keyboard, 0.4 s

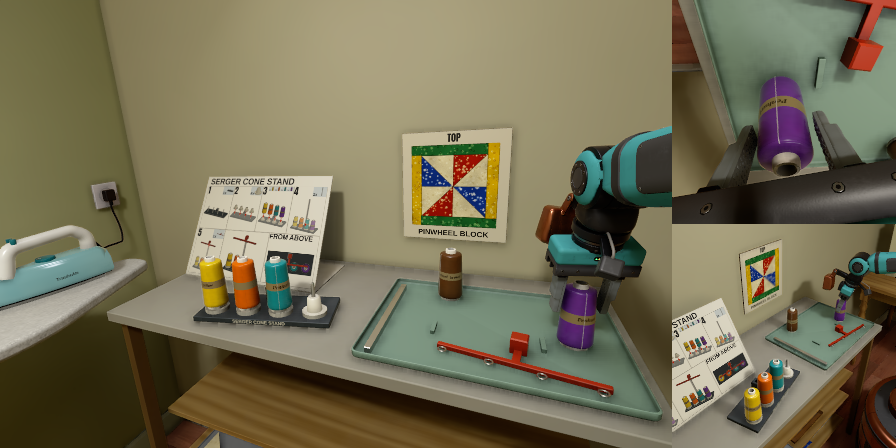R 380 299 535, 5 97 25, -98 0 20, 58. Camera 379, -2 25 97, 100 6 0

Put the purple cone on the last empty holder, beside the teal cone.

> r8 x20
